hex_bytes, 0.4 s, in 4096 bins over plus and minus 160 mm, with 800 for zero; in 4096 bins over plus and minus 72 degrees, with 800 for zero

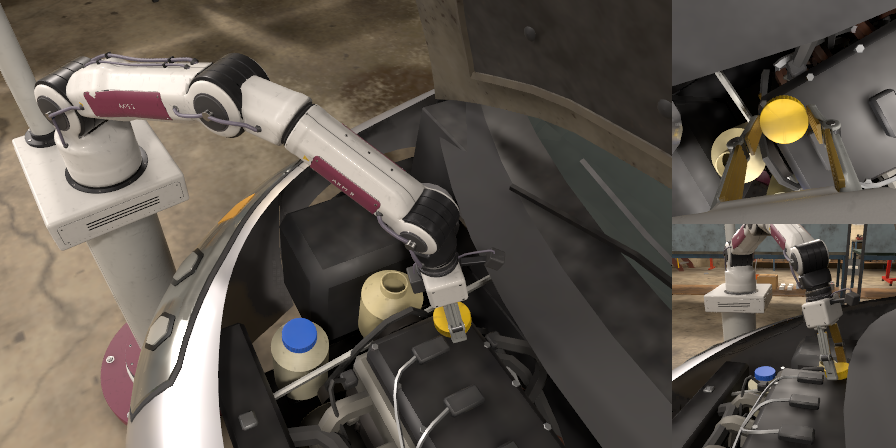R 229 812 510, 31 95 4, 13 0 -99, 67. Camera 1229, 2 75 67, 100 -3 0

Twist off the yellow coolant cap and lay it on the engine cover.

8018038488008008008F1
